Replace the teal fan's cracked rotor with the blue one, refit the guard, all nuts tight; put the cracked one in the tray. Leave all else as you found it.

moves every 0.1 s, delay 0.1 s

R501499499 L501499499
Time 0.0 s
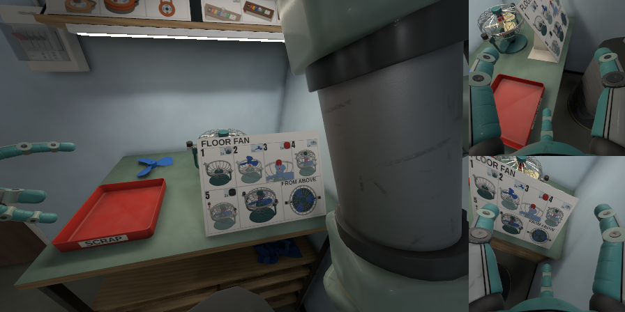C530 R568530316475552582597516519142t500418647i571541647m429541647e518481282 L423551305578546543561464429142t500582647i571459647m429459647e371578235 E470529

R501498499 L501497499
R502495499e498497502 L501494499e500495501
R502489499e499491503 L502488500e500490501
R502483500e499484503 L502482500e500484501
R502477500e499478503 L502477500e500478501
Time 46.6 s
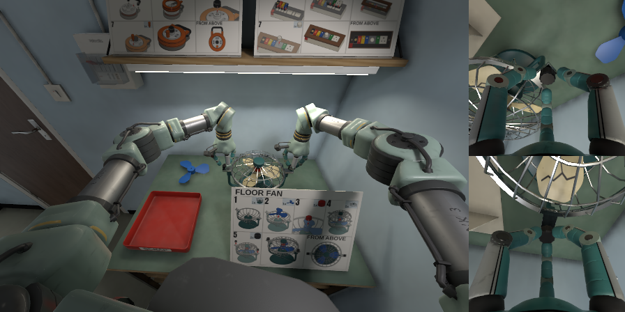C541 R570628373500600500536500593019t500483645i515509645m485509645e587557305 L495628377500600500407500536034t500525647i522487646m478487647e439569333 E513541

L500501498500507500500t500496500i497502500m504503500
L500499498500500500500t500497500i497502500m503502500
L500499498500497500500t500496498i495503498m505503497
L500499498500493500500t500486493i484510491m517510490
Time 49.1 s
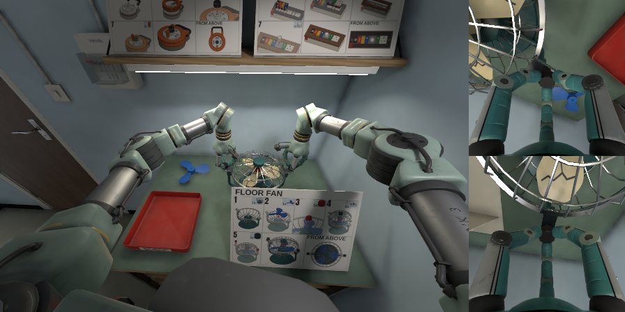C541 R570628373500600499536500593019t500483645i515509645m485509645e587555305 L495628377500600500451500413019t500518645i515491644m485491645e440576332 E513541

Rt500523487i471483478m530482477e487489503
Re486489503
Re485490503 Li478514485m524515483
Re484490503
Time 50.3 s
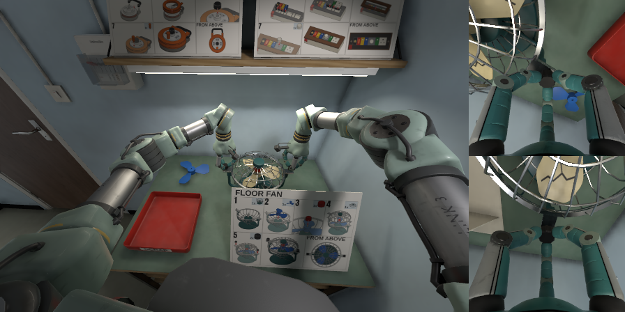C541 R570628373500600500536500593019t500483645i515509645m485508645e581547306 L495629377500600500451500413019t500518645i515491644m484492645e440578332 E513541

Lm523512485
R500496497 L500496498i481513488m522512486
R500490497 L500491498t500482491i482513488
R506484495500505500500e506500497 L497483499
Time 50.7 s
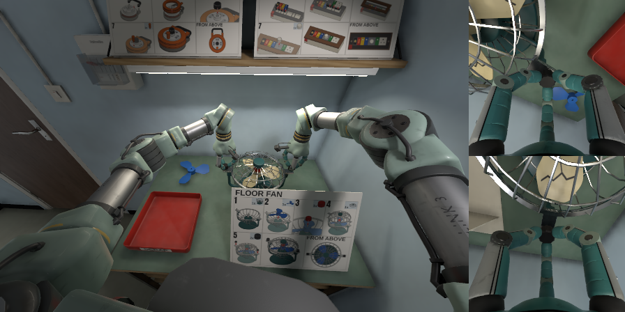C541 R570628373500600500536500593019t500483645i515509645m485508645e581546306 L495628377500600500451500413019t500518645i515491644m484492645e440577332 E513541

R519481490500518500500e521497492 L488473502
R532487483500533500500e537502488 L475471506
R540504477500547500500e545508484 L458481512t500483491i482512489m521511487
R540524473501556500500e545516484 L447502516
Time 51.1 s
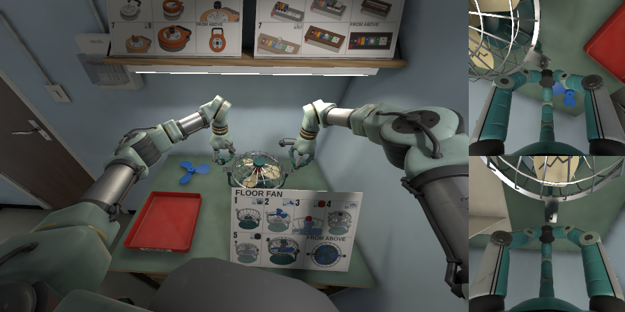C541 R577624370500600500561500579019t500483645i515509645m484508645e591545303 L489621379500600500451500413019t500518645i515491644m484492645e436572332 E513541

R534542473501561500500 L447528516
R525552477500563500500 L455549513
R517559481500563501500 L466564509
R512562485500563500500 L476572506
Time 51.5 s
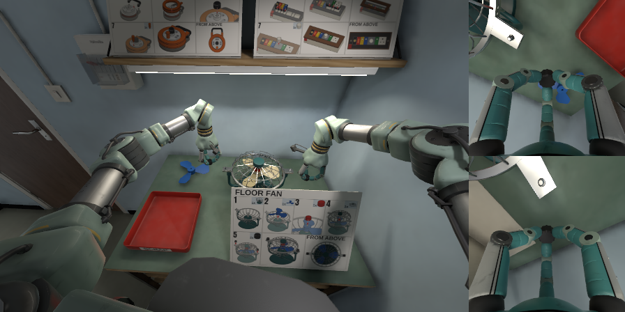C541 R586639363500600500597500524019t500483645i515509645m484508645e601552299 L474633384500600500451500413019t500518645i515491644m484492645e428578329 E513541

R508564488500563500500 L485576503
R505560491500559500500 L491574501t500482491i481513488m522512486
R502551494501548500500 L495567499t500479489i478515485m525514483
R501540496501534500500 L497556498t500477487i476517482m528515480
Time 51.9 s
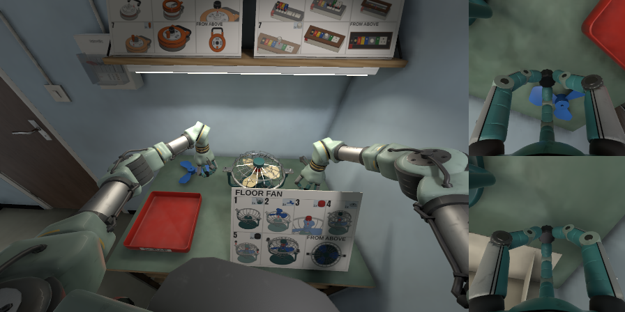C541 R589658360500600499592500462019t500483645i515509645m484508645e601565299 L469656385500600499451500413019t500518645i515491644m485492645e431591326 E513541

R500530497501520500500 L498542498t500476486i475517481m529516479
R500523497 L499529498t500478487i476516482m527515480
R499518498 L500519498t500483491i482512489m520511487
R500513498 L500512498t500484492i483511490m519511488
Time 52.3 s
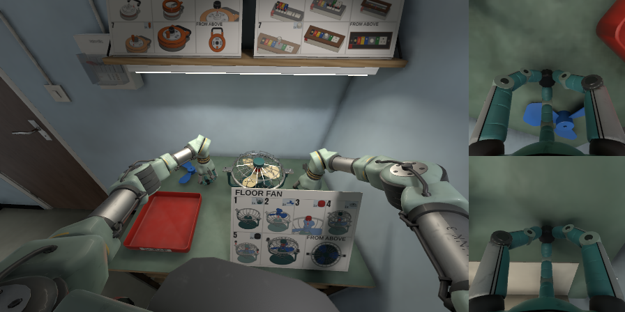C541 R589667360499600500584501446019t500483645i515509645m484508645e599572299 L469668385500600500451500413019t500518645i515492644m485492645e434597324 E513541

R499508498 L500506498i482512489
Lt500483491i482512488m520512487
Lt500482491i480513487m521513486
L500500498t500480489i477514484m524514483
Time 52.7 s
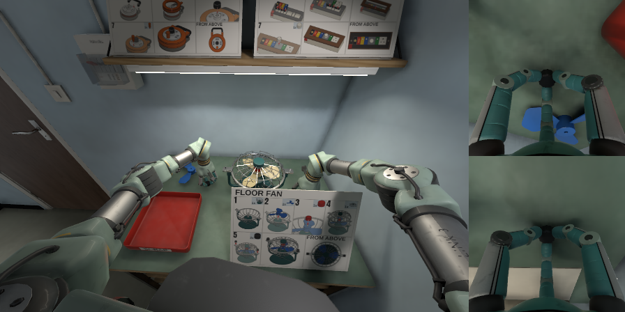C541 R589670360499600500584501446019t500483645i515509645m484508645e598574300 L469670386500600500451500413019t500518645i516492645m485492645e435598324 E513541

Lt500477487i475516481m526516480
Ri472482478m531483476 L500500498500501500500t500476486i473516480m527516479
hold
Li473517480m528517479
Lt500475485i472517479m529517478
hold
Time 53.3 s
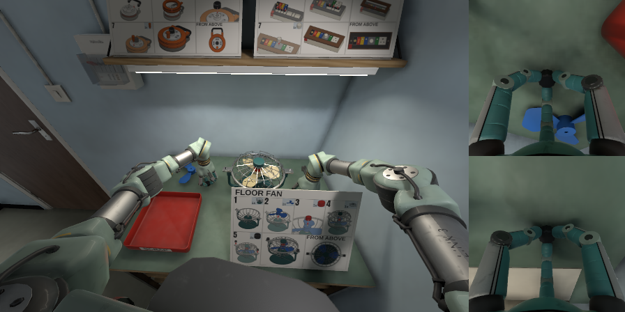C541 R589670360499600500584501446019t500483645i515509645m485509645e598574300 L469670386500600500450500413019t500518645i515491644m485492645e435598324 E513541

hold
Li472517478
R500498499
hold
Li471518478m529518477
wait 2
Rt500515493i481488488m520489487 L500499498t500484492i481512488m519512488
R499497498t500503499i496498499m504498499 L500498498t500497499i496502499m504502499
Rt500499500i501501500m499500500 Lt500501500i501500500m499499500
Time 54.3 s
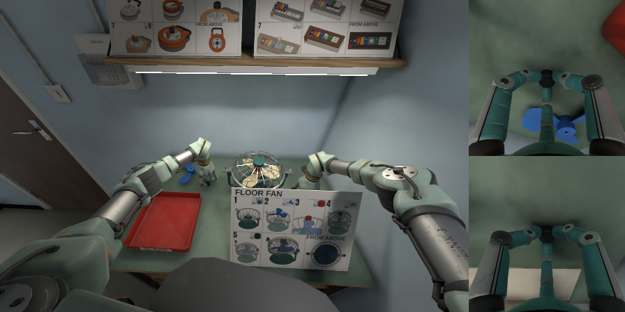C541 R589670361499600500584501446020t500482645i516509645m484509645e598574300 L469670386500600500450500413020t500518645i516491645m484492645e435598324 E513541

Rt500498500i502501500m498501500 Lt500502500i502499500m498499500
Rt500497499i502501499m498501499 Lt500503499i503499499m498499499
Rt500497499i502501499m498501499 Li502499500m498499500
Ri502501500m498501500 Lt500502500i502499500
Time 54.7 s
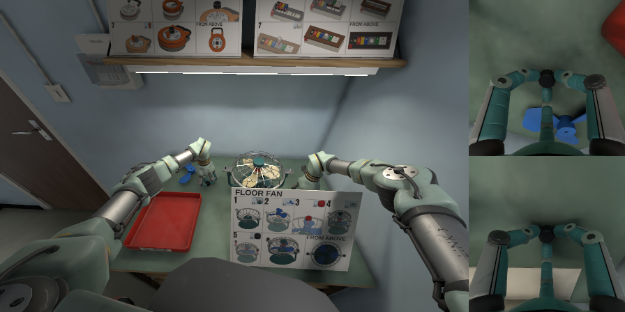C541 R588670360499600500584501446026t500478645i518510645m482510645e598574299 L469670385500600500450500413026t500522645i518490645m482490645e435598324 E513541

Rt500498501i503501501m497502501 Lt500502501i502499501m497498501
Rt500497501i503502501m497502501 Lt500503501i503498501m497498501
Rt500497501i503502501m497502501 Lt500503501m497498501
Rt500498501 Li502498501m497498501
Lt500502501i502499501
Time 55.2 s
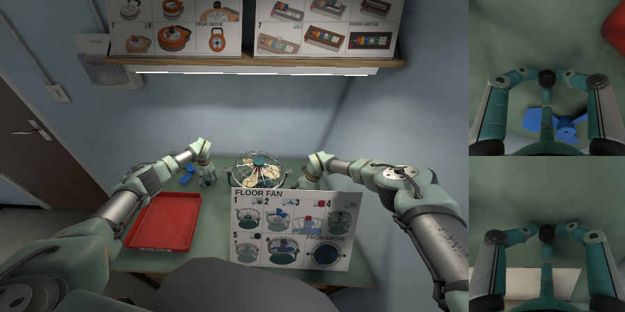C541 R588669360499600500584501446035t500474646i522513646m478513646e598574299 L469670385500600500450500413034t500525646i522488646m478488646e435598324 E513541

Rt500499501i501501501
L500497498
hold
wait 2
R500492498 L500492498
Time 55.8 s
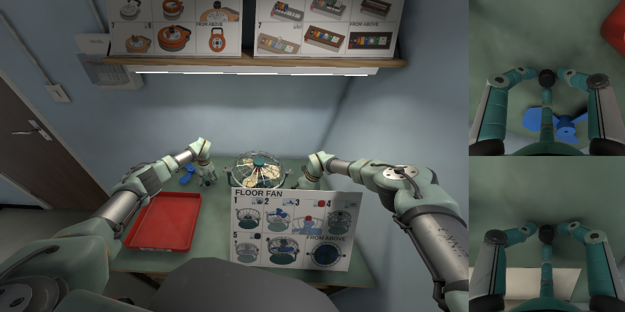C541 R588670360499600500584501446037t500474647i523513647m478513646e598574299 L469670385500600500450500413036t500526647i523487646m477487647e434598324 E513541

R501484497t500498500i502501500m497502501 L500484498t500502500i502498500m498499500
R504468497 L500470498501504500500
R507453496t500496500i503502500m496502501 L500459498503511500500t500503500i503498500m497498500
R508437495t500496500i503502500m497502500e518460494 L500450497506526500500
